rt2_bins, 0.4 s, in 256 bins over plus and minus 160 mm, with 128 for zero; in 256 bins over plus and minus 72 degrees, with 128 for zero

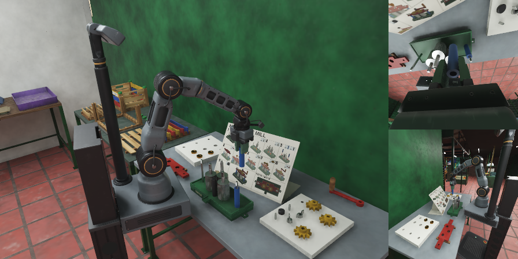R 466 -13 278, 0 0 -100, 26 -97 0, 23. Base. Camera -99 -1101 918, 28 87 -40, 94 -33 -7

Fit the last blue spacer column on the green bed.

0 87 181 147 128 128 128 224 128 128 128
